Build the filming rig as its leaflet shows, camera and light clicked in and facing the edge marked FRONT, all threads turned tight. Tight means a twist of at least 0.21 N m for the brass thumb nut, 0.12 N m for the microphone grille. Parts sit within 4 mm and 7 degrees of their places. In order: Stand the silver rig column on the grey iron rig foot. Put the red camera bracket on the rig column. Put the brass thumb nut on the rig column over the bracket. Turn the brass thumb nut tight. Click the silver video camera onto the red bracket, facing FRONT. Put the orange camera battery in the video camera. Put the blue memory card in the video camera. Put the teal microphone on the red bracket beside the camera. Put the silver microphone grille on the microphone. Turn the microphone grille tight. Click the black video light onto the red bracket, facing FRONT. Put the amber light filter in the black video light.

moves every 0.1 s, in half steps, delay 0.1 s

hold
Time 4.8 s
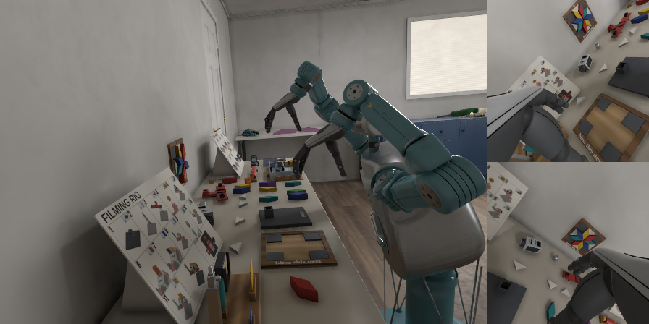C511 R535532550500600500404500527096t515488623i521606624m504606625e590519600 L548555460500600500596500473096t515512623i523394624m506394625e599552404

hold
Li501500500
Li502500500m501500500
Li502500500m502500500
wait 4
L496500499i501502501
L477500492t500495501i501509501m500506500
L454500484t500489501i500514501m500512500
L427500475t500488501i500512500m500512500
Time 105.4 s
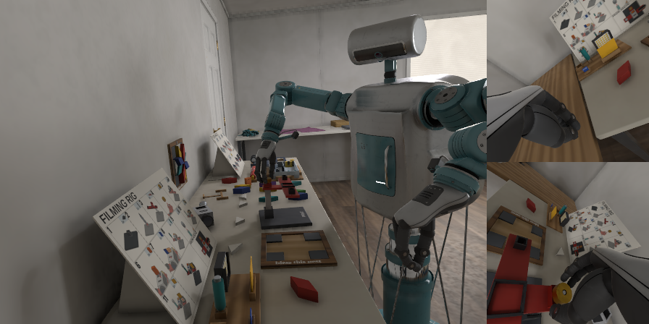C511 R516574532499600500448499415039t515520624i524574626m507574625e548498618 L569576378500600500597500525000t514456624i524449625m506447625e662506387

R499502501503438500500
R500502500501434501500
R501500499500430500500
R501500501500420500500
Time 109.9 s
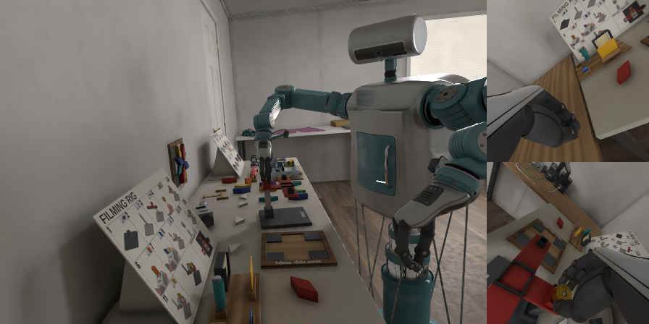C511 R515573532498600500475500403023t514527624i525563625m506566625e547503618 L569577378500600500597500525000t514456624i524449625m506447625e662505387

R500502500499564499500e500530514
R499502501499576499500e495550509 Le500502500
R496502502499588501500
R496500502499596501500
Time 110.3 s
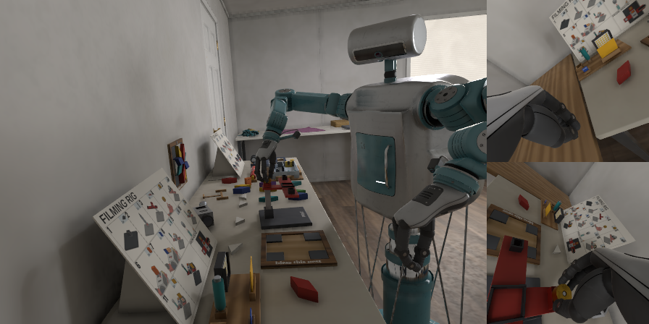C511 R516573532499600500437500423023t515528624i525564625m506566625e547507620 L569576378500600500597500525000t514456624i524449625m506447625e662506387

R497500500497602500500
R497502500497604500500
R499502499497604500500e452498405
R500500500497604500500e460492403
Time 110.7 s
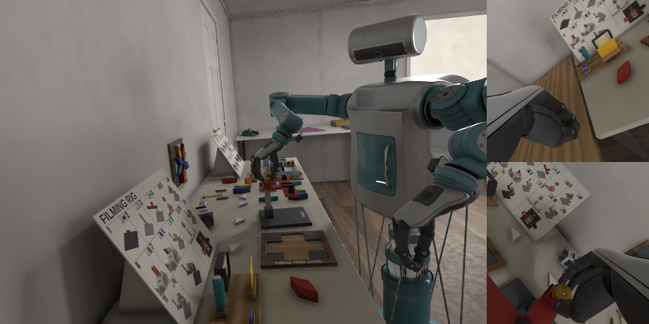C511 R515574532498600500401498484023t515528624i525564625m506566625e539509609 L569577378500600499597500525000t514456624i524449625m506447625e662506387

R499500501500604500500
R499502501500602500500e478484404
R500502500499602499500e491450405
R500502500499604499500e499446411
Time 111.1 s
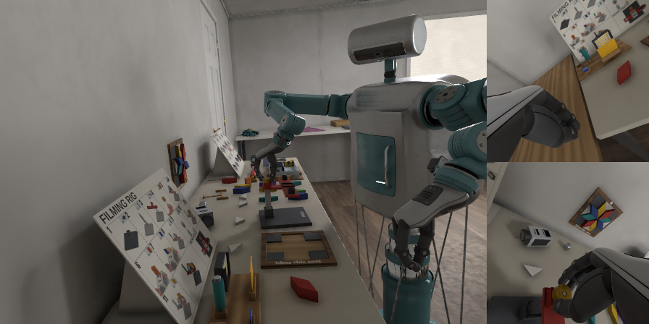C511 R515573532498600499418499557023t515527624i525564625m506566625e532508588 L569576378500600499597500525000t514456624i524449625m506447625e662506387

R500502500500602500500e504458424
R500500500500572500500e505474455
R500500500499532501500t505528490i496485495
hold
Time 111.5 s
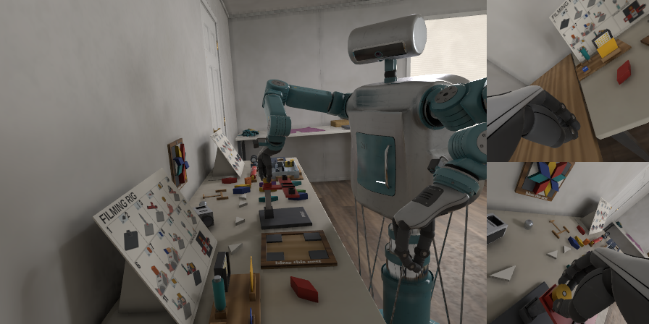C511 R515573532498600500474500596023t515528624i525564625m506566625e533499573 L569577377500600500597500525000t514456624i524449625m506447625e662506387

hold
Rt504526491i498486495m500487495
R500500500t501512497i499493498m500494498
Rt499500500i501500500m500501500
R500502500500492500500t499499500i500501500
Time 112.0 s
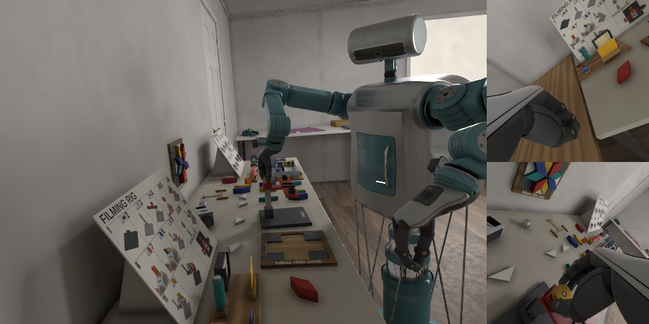C511 R515573532498600500474500597024t516527624i524564626m506566625e533499573 L569576378500600499597500525000t514456624i524449625m506447625e662506387

R500502500501458499500t500499500i500502500m500502500
R499502501501420499500t500499500i499502500m500502500e506480534
R499500501501402501500t500497500i500503500m500504500
R501498501501398501500t499493500i500507500m500506500
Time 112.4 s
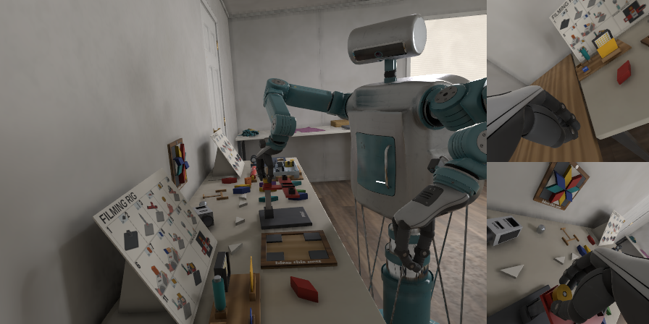C511 R515574532498600500447499585029t516524625i524567626m506569625e533497576 L569577377500600500597500525000t514456624i524449625m506447625e662506387

R501500499503398500500m500504500e516480570
R500500500503398500500t499497500
R501500499500398500500t500501500
R501500501500400500500e531524610
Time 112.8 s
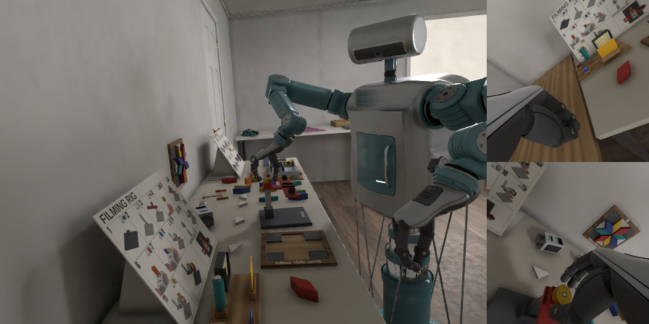C511 R515574532498600500403498525041t515518625i524573626m506574625e537493591 L569577378500600500597500525000t514456624i524449625m506447625e662506387

R500500500503400500500e534544612
R499500501503400500500
R499500501500406500500
R499500501500414500500
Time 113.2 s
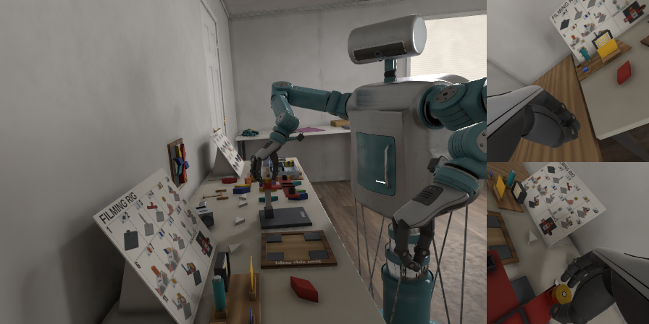C511 R515574532498600501412499452039t515520625i524574626m506574625e544499612 L569576378500600499597500525000t514456624i524449625m506447625e662506387

R499500501500424500500e517478514
R497500500500434500500e507482501
R496498499501440501500e500510506
R499500499501440501500
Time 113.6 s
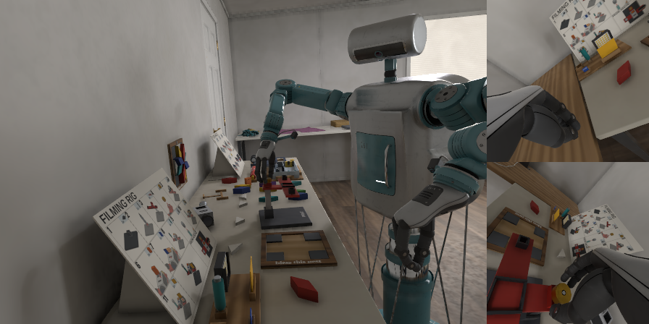C511 R515574533498600500452499412039t515520625i524574626m506574625e548497617 L569577378500600500597500525000t514456624i524449625m506447625e662506387

R500500500503436500500
R500500500501430501500
R503500500500424500500
R503500500501414499500
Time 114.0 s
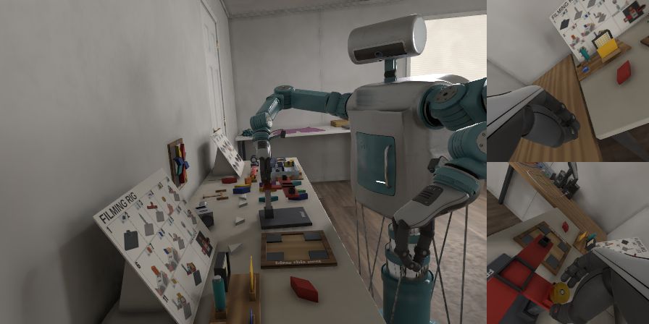C511 R515574533498600500496500400039t515520625i524574626m506574625e546505617 L569576378500600499597500525000t514456624i524449625m506447625e662506387

R500500500503404500500
R499500499501398501500e459518427
R501500499501396501500
R501500499503398500500e465506412
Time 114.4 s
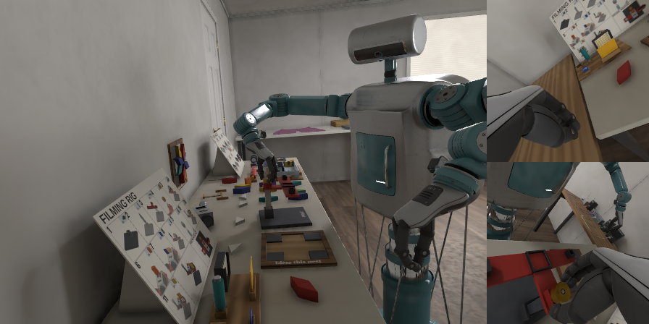C511 R515574533498600500560501420039t515520625i524574626m506574625e538511607 L569576378500600499597500525000t514456624i524449625m506447625e662506387

R500502500503398500500
R499502501504398501500e477498409
R499502501504396501500
R499500501503396503500
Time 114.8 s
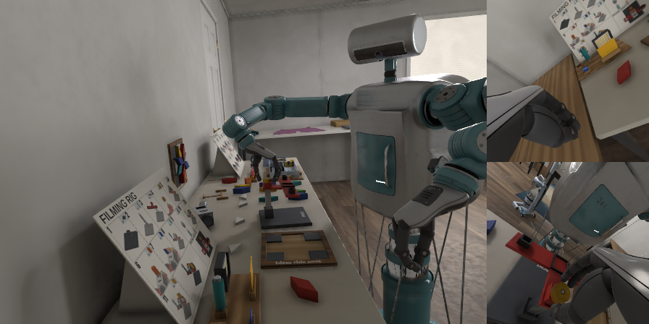C511 R515574532499600499599501483039t515520625i524574626m506574625e532513588 L569577378500600499597500525000t514456624i524449625m506447625e662506387

R500500500503408503500e496492444
R500500500503444503500
hold
hold
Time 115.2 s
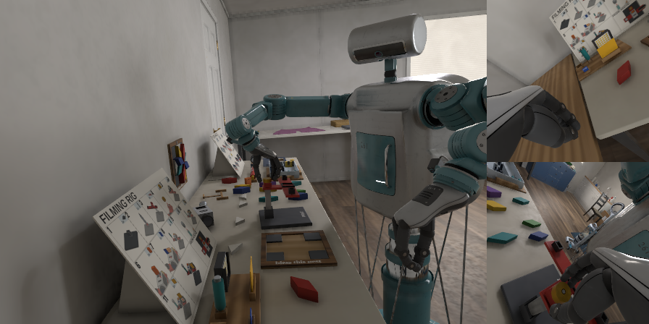C511 R515574532498600499590502544039t515520625i524574626m506574625e530512576 L569576377500600499597500525000t514456624i524449625m506447625e662506387

R499500501
hold
Rt500501500i500498500m500499500
Rt500506500i500494500m500495500
R500498500i500494500
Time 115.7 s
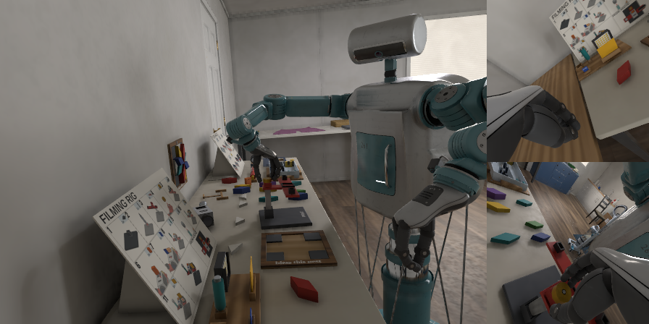C511 R515574532498600500590502544039t515520625i524573626m506574625e530512576 L569577378500600500597500525000t514456624i524449625m506447625e662506387

Rt500505500i500494500m500495500
Rt500505500i500498500m500495500
Rt500502500m500495500
Rt500507498i499494498m500497498
R500502500t501517495i499489497m500492497
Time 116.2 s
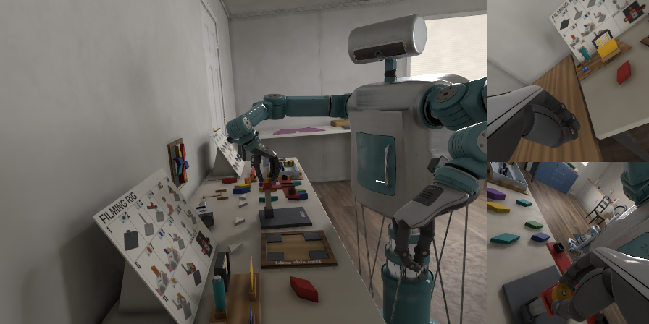C511 R515573532498600500590502544027t516526625i524568626m506568626e530511576 L569576378500600499597500525000t514456624i524449625m506447625e662506387

Rt501521494i499488497m500491496
Rt501519494
Rt501520494m500490496
R500502500500526500500i498490497
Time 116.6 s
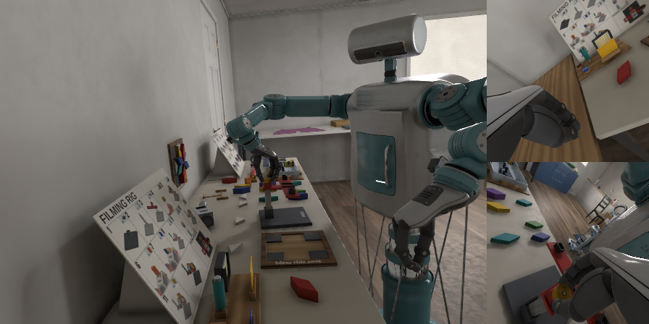C511 R515573532498600500590502544024t516528624i525565625m506567625e530512576 L569576378500600499597500525000t514456624i524449625m506447625e662506387

R500502500499566499500e502504535
R500502500497594500500
R500502500497602500500t502522493i498489497m499489496
R500502500497602500500t503525491i497487496m499487495e515500580
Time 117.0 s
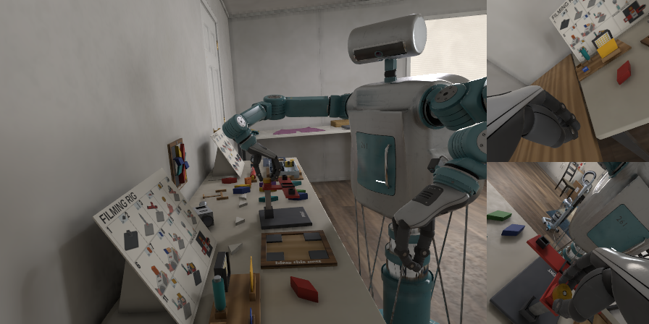C511 R515574532497600500600503496024t515528624i525565625m506567625e531512583 L569576378500600500597500525000t514456624i524449625m506447625e662506387

R499502499497602500500t504528490i497486496m499486495
R499500499496604499500e530492590
R499500499496604499500t503527490
R499502501497602500500
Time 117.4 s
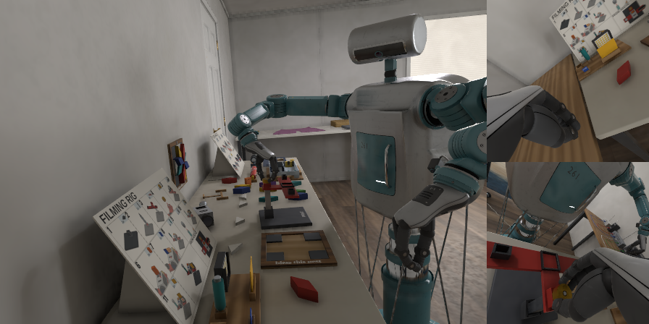C511 R515574532498600500569502428023t516528624i524565625m505567625e536512601 L569576378500600500597500525000t514456624i524449625m506447625e662506387

R500502500497602500500e541478570
R500500500497594500500
R499502499497582500500
R497502500497574500500e523456516
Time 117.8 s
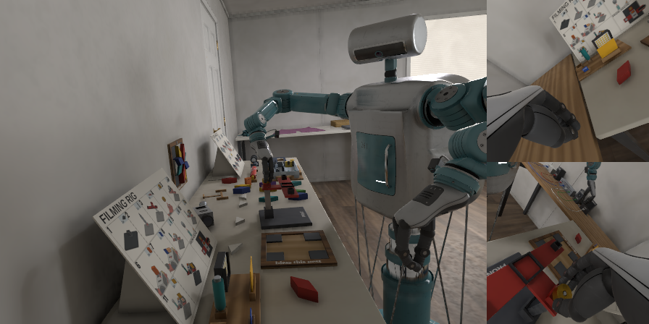C511 R515574533498600501506501400023t516528624i524565626m505567625e544507616 L569576378500600500597500525000t514456624i524449625m506447625e662506387

R499502499497568500500
R500502500499562499500e509484505
R500502500499560499500e503520511
R497502500499566499500e497542511 Le500500500
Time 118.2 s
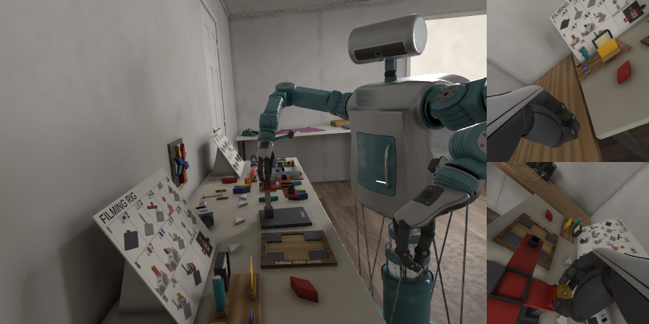C511 R516574532498600500459499409023t516528624i524565626m505567625e548500618 L569576377500600500597500525000t514456624i524449625m506447625e662506387

R497502500499578499500e490554502
R496502502499592501500
R496502502499600501500
R497502500497602500500e454502426
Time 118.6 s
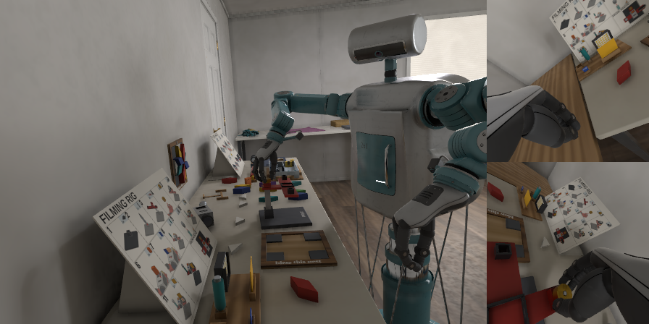C511 R516574532498600500415498448023t515528624i524565626m505567625e545509618 L569576378500600499597500525000t514456624i524449625m506447625e662506387

R497502500497604500500
R499502501500604500500e455488399
R499502501500604500500
R499502501500604500500e471496406
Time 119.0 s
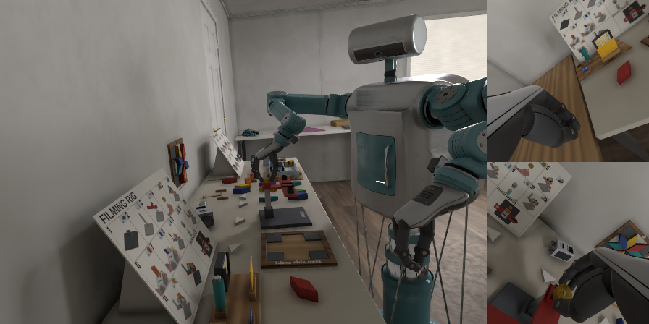C511 R515574532498600499402498520023t515528624i524565626m505567625e536508601 L569576378500600499597500525000t514456624i524449625m506447625e662506387

R500502500499602499500e482476406
R500502500499602499500e494454408
R501502501499604499500e502450414
R500502500499594499500e505462431
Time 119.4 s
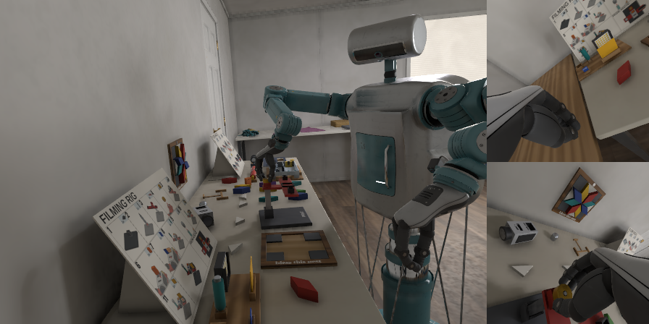C511 R515574532498600500443499582023t515528624i524565626m505567625e532503582 L569576378500600499597500525000t514456624i524449625m506447625e662506387

R500502500500556500500
hold
R501502501500502500500
hold
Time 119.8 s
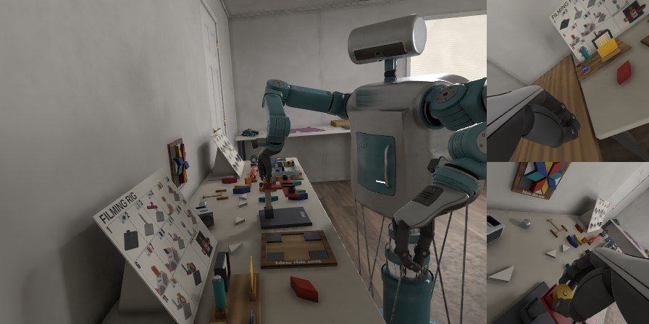C511 R515574532498600500475499597023t515528624i524565626m505567625e533499572 L569577378500600500597500525000t514456624i524449625m506447625e662506387

R500502500t502519494i498490497m501490496
R500500500t500506499i500497499m500497499
Rt500499500i500501500m500501500
Rt500499500i500501500m499501500
R500502500500490500500t500499500i500502500m500502500e501494501
R500502500500454500500t500498500i500502500m500502500e506480514
R500500500500418500500t500494500i499507500m500506500
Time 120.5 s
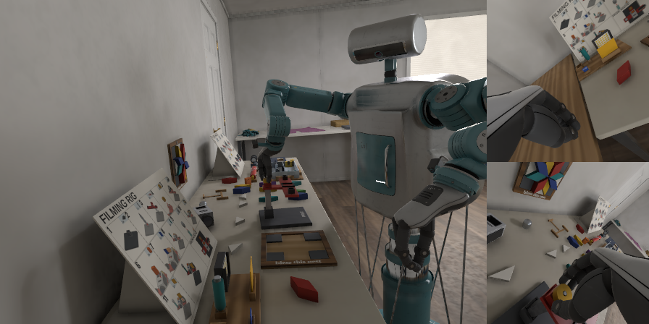C511 R515574532498600500472499596028t515526624i524567626m505569625e533498573 L569576378500600499597500525000t514456624i524449625m506447625e662506387

R500500500501402501500t500493500m500506500
R500500500501400501500t500496500m501503500
R500500500503400500500m501500500e514486572
R500498500503400500500
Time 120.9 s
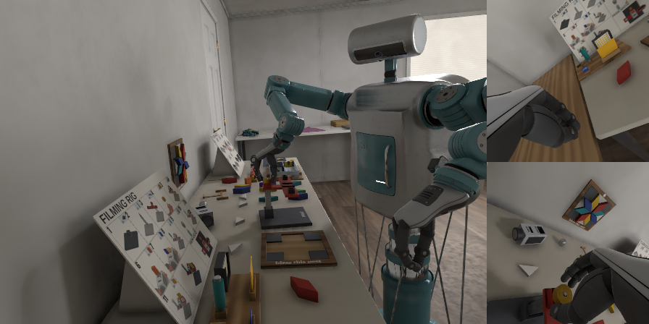C511 R515574532498600500419498558040t515520624i523573626m505575626e535494583 L569576378500600500597500525000t514456624i524449625m506447625e662506387

R500498500501398499500
R501500501501398499500e530532611
R499500501501400501500e535544614
R499500501501402501500
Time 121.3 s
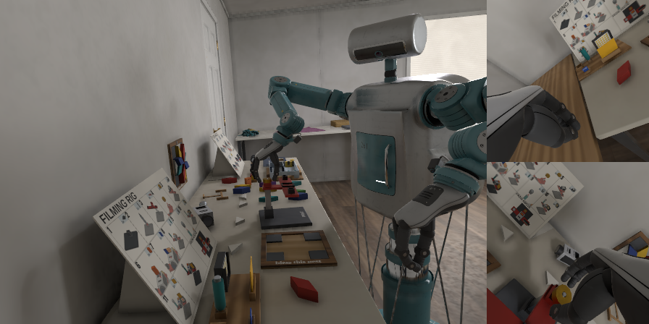C511 R515574532499600500401499486040t515519624i523574626m506574625e540495603 L569576378500600500597500525000t514456624i524449625m506447625e662505387

R500502500500406500500
R500500500501412499500e528488538
R499500501500424500500
R497498500500436500500
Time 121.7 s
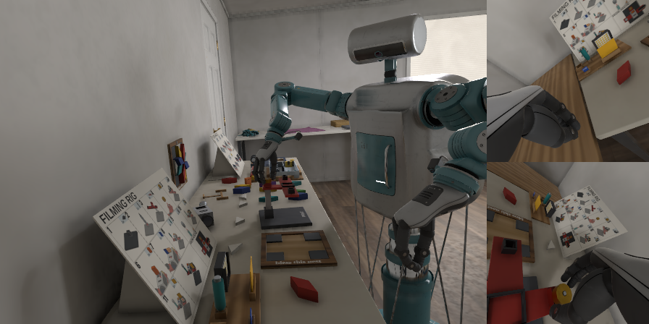C511 R516574533499600501433499426040t515519624i523574626m506574625e547499617 L569576378500600499597500525000t514456624i524449625m506447625e662506387

R497500500500444500500e500502500
R496500499501444501500e495534509
R499500499501438501500e489564512
R500500500501432501500e486574503
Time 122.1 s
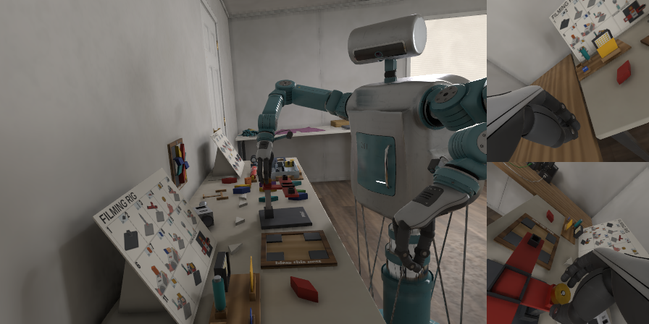C511 R515574532498600500471500404040t515519624i523574626m506574625e547499617 L569577378500600500597500525000t514456624i524449625m506447625e662506387

R501500501501424499500
R501500501501412499500
R501502499501402501500
R500500497501398501500
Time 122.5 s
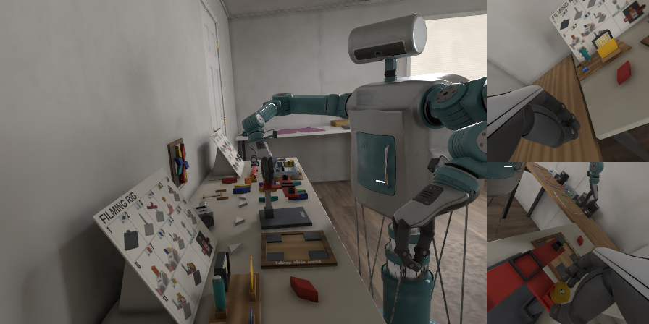C511 R515574533498600500526501403040t515519624i523574626m506574625e543512614 L569576378500600499597500525000t514456624i524449625m506447625e662506387

R500500500501398501500e458510416
R501500501503398500500
R500500500504398501500
R500500500504398501500e477492409
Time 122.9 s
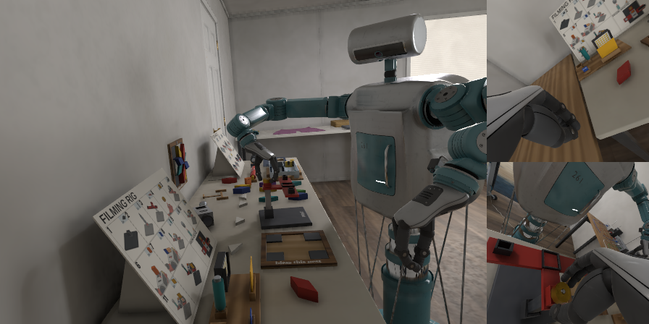C511 R515574532498600499585501447040t515519624i523574626m506574625e534515598 L569577378500600499597500525000t514456624i524449625m506447625e662506387

R500502500503398503500
R499500501503398503500e491486428
R499500501504410501500
R497498500503448500500
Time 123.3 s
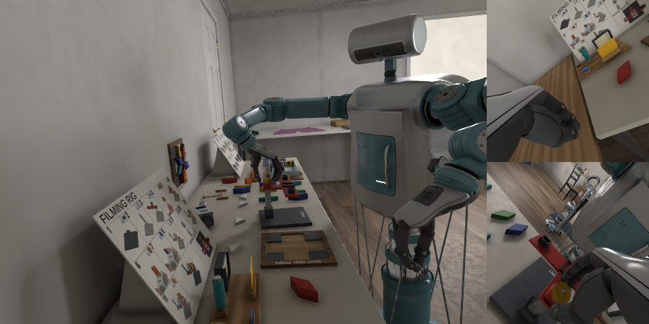C511 R515574532498600499598502520040t515519624i523574626m506574625e531514581 L569576378500600499597500525000t514456624i524449625m506447625e662506387

hold
hold
hold
Rt500504500i500495500m500496500
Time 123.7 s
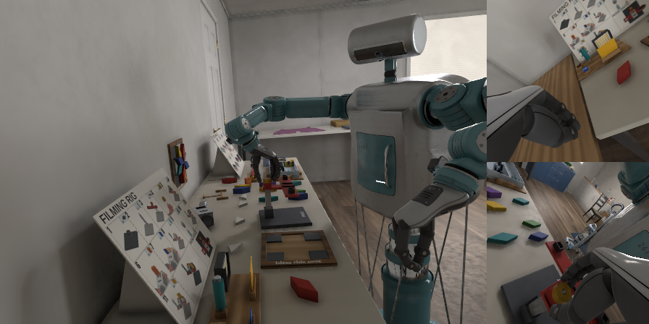C511 R515574532499600500591501541040t515519624i523574626m506574625e530513577 L569576378500600499597500525000t514456624i524449625m506447625e662506387

R500498500t500506500i500494500m500495500
Ri500494500m500495500
R500500500t500505500i500493500m500495500
Rt500504500i500493500m500494500
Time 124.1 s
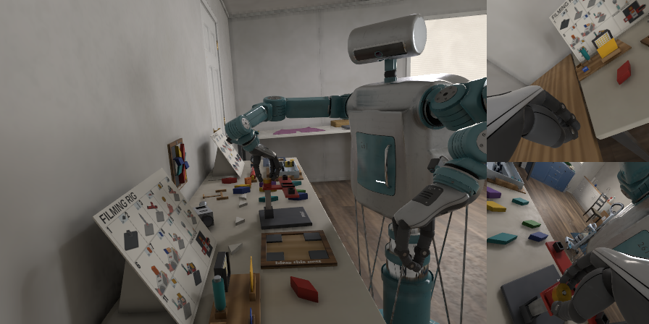C511 R515574532498600500591501541030t515524624i523569626m506570626e530513577 L569576378500600499597500525000t514456624i524449625m506447625e662506387

Rt500499500i500498500m500499500
R500502500t501511497i499494498m500496498
Rt502522493i499490496m500491496
Rt503529490i498486495m500487495
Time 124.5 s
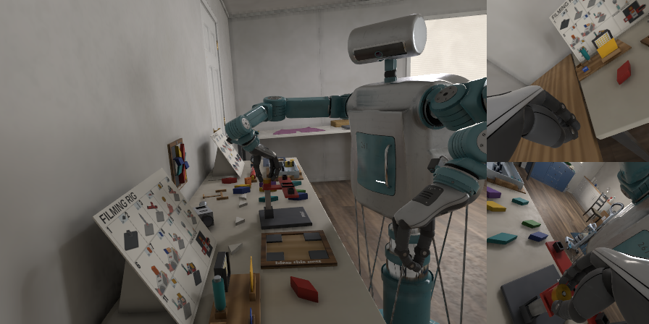C511 R515574532498600500591502541025t515526624i524565626m506567625e530513577 L569576378500600499597500525000t514456624i524449625m506447625e662506387

R500502500499506501500i498486495
R500500500499542501500i498485495m499486494e501498523
R500500500499584501500
R499502501499604499500
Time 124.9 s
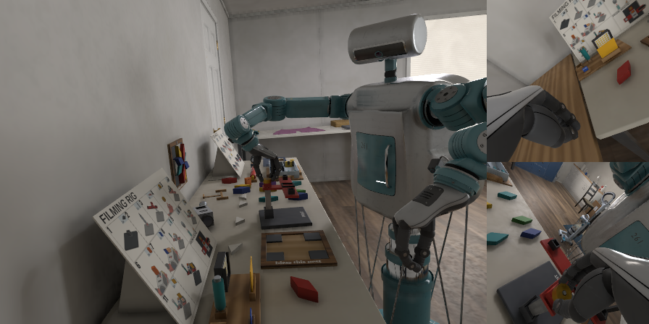C511 R515574532497600500598503521023t515528624i525565625m506567625e530513579 L569577378500600500597500525000t514456624i524449625m506447625e662506387

R500502500496606499500e516502584
R500500500497608500500
R500500500497608500500e529492591
R500502500497606500500
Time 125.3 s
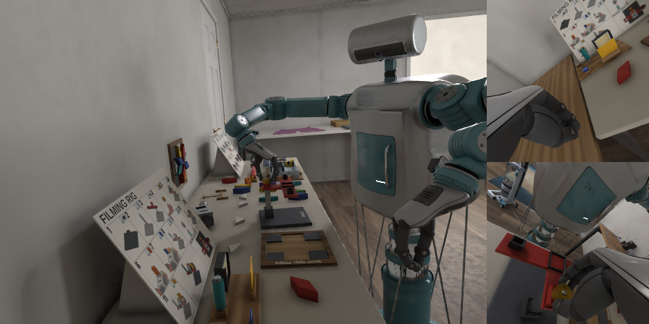C511 R515574532497600500584502445023t515528624i525564625m506566625e534514596 L569576378500600500597500525000t514456624i524449625m506447625e662506387

R500500500497606500500
R500500500496608499500e543480574
R499500499496606499500e541462558
R500500500497590500500
